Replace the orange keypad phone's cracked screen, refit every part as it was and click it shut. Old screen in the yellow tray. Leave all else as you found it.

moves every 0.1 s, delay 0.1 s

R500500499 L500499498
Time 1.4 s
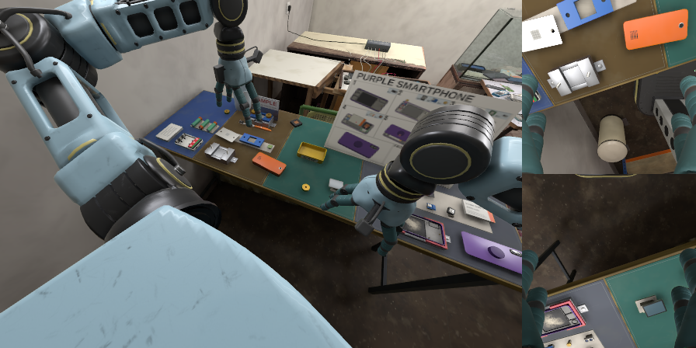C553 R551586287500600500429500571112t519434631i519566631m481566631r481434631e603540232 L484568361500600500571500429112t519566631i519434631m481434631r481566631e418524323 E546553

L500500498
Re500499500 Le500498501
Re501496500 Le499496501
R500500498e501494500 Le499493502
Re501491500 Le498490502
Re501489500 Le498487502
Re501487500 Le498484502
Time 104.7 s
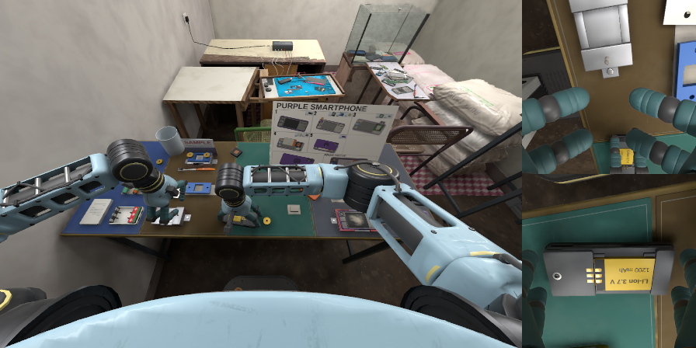C554 R483638306500600500401500515112t519434631i519566631m481566631r481434631e559577300 L435620306501600500516500599026t519521609i519479609m481480609r481521609e378562255 E500555

hold
hold
hold
Rt500506500i500494500m500495500r500506500
Rt500512500i500488500m500489500r500512500
R501500499m500489500
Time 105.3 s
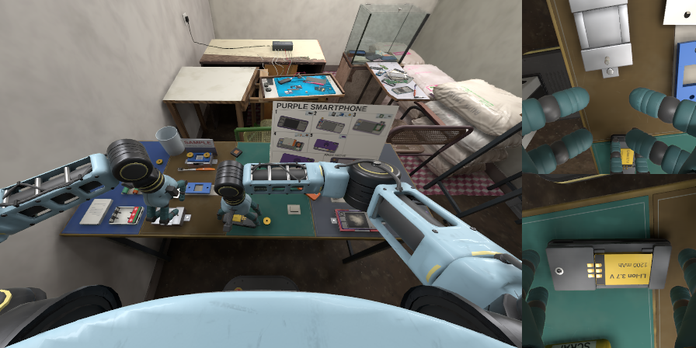C554 R483636306500600500401500515109t519438632i519563632m481563632r481437632e559577300 L435620306501600500516500599026t519521609i519479609m481480609r481521609e378562255 E500555

Rt500509499i500491499m500490499r500510499
R500501499t500502501i500496501m500496501r500504501
Rt500502500i500497500m500498500r500502500
Rt500504500i500495500m500496500r500504500
Rt500509500i500488501m500488501r500511501
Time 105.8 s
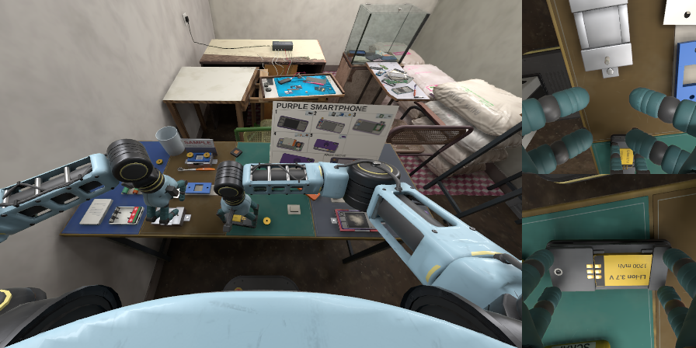C554 R483637306500600500401500515088t519448632i519552632m481552632r481448632e559577300 L435620306500600500516500599026t519521609i519479609m481480609r481521609e378562255 E500555

R501500499t500500499i500499500m500499500r500501500
R501501499500499501500i500503499m500503499r500498499
R501504499i500506499m500505499
R501507499t500498500r500497499
R501509500500500500500
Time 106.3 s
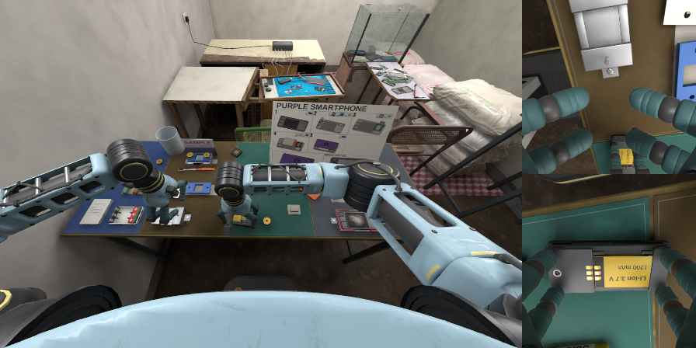C554 R483638306500600500401500515085t519449631i519550631m481550631r481450631e559577300 L435620306501600500516500599026t519521609i519479609m481480609r481521609e378562255 E500555

R501510500
R501512499
R501513499
R502513499m500501500
Ri500502500m500502500
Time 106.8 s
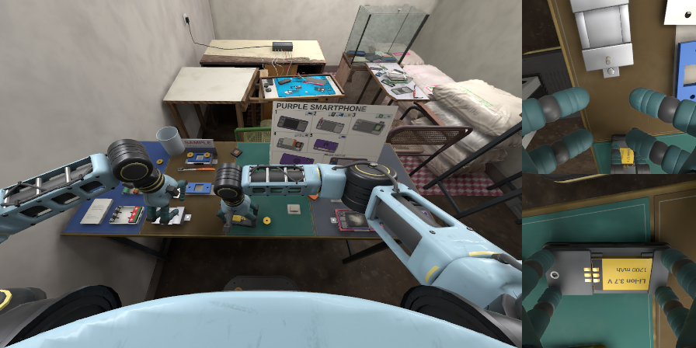C554 R482639307501600500401501514086t519448631i519550631m481550631r481448631e558578300 L435620306500600500516500599026t519521609i519479609m481480609r481521609e378562256 E500555

R503508499
R502502499t500501501
R502496499t500502501i500502500m500502500r500500501
R502492499
R502491499
hold
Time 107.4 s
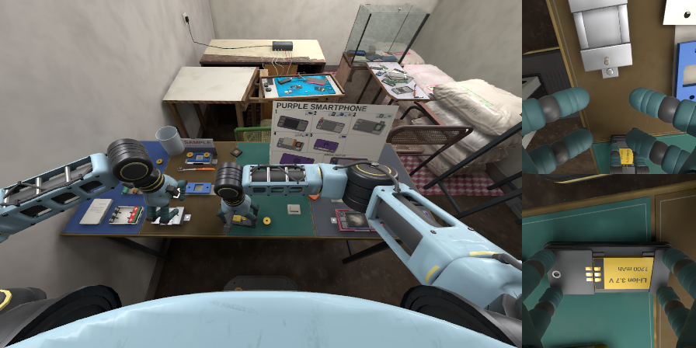C554 R482638306500600500401500515086t519449631i519552631m481552631r481449631e558577300 L435620306501600500516500599026t519521609i519479609m481480609r481521609e378562255 E500555

Rt500499500i500499500m500499500
hold
hold
hold
R507491502500497500500t500511500i500488500m500488500r500511500
R516484505500494500500
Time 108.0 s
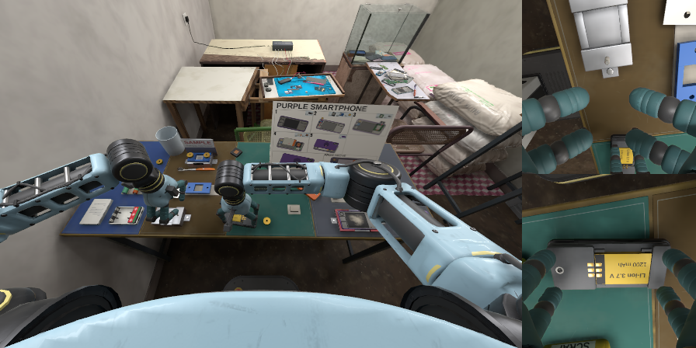C554 R483636306500600500401500515086t519449632i519551631m481551631r481449631e559577300 L435620306501600500516500599026t519521609i519479609m481480609r481521609e378562255 E500555

R532483511500487500500t500506500i500496500m500496500r500505500e530485505
R548487517500482500500t500502500i500494500m500494500r500506500
R559493522500477500500t500502500i500497500m500497500r500503500
R564496523500475500500t500503500i500494500m500494500r500505500
R565498524500474499500i500499500m500499500r500501500
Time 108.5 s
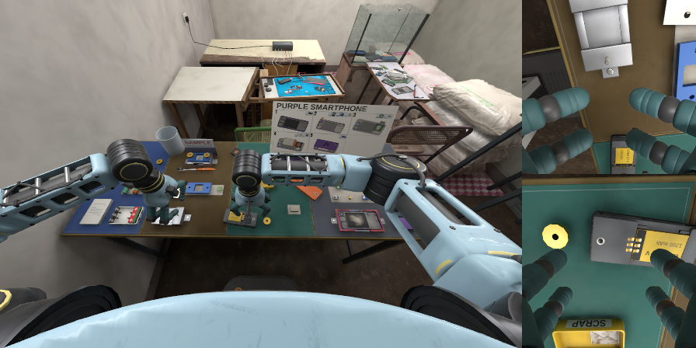C554 R495631311499600500400499498066t519459632i519541631m481541631r481459632e571572301 L435620306501600500516500599026t519521609i519479609m481480609r481521609e378562255 E500555

R565499523500474499500t500504499i500493499m500493499r500507499
R565500524500475499500t500500499i500501500m500501500r500500499
R566500524500475499500r500499500
R566500524500474499500t500498500r500497500
R566500523500474500500
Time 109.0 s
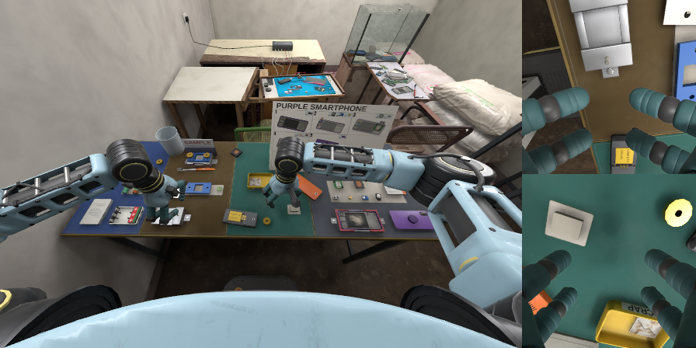C554 R520631321499600500407499463060t519461631i519538631m481538631r481462631e592567296 L435620306501600500516500599026t519521609i519479609m481480609r481521609e378562255 E500555

R565501523500474500500
R562503522500475500500e530488479
R552508519501480499500e521491484
R539513514501485499500
R523512507501491499500
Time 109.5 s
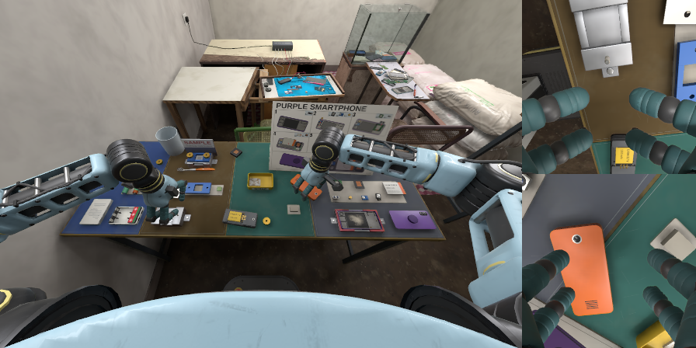C554 R544632331499600500424499434063t519460631i519539631m481539631r481461631e606563287 L435620306501600500516500599026t519521609i519479609m481480609r481521609e378562255 E500555

hold
hold
R501500500
hold
hold
R500507499
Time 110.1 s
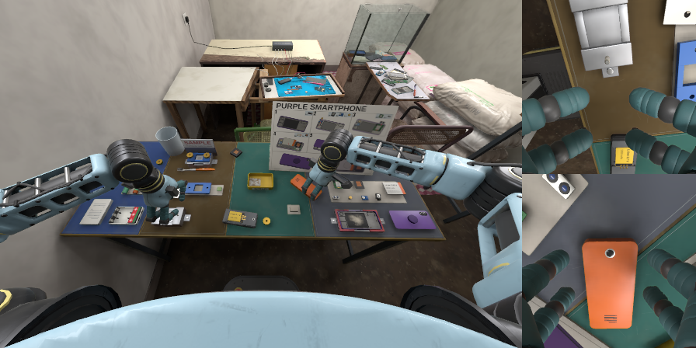C554 R550635333500600500430500429063t519460631i519539631m481539631r481461631e608563286 L435620306500600500516500599026t519521609i519479609m481480609r481521609e378562255 E500555

R500515498
R500519498
R500517498
R500512498
R500506499500500500500
